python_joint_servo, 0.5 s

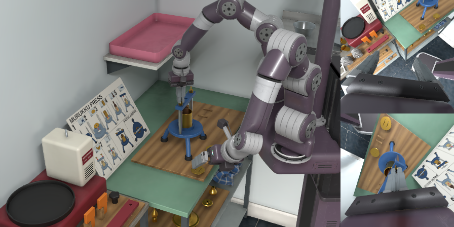R joints 20 9 40 95 -1 36 56, 398 -311 280, 0 -1 -100, 97 25 0, 4. L joints 45 1 27 128 60 51 8, 327 240 350, 40 -55 -73, -91 -31 -27, 94. Torso joints 842. Base. Camera 472 1498 1269, -1 -86 -50, -100 2 0
right.servo_j([0.342, 0.159, 0.692, 1.651, -0.012, 0.633, 0.984])
right.gripper.move(0.004)
left.servo_j([0.781, 0.017, 0.475, 2.233, 1.042, 0.892, 0.138])
left.gripper.move(0.094)
torso.move(0.842)
base.move(0.000, 0.000, 0.000)

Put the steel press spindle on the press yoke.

right.servo_j([0.347, 0.156, 0.686, 1.650, 0.003, 0.646, 0.984])
right.gripper.move(0.032)
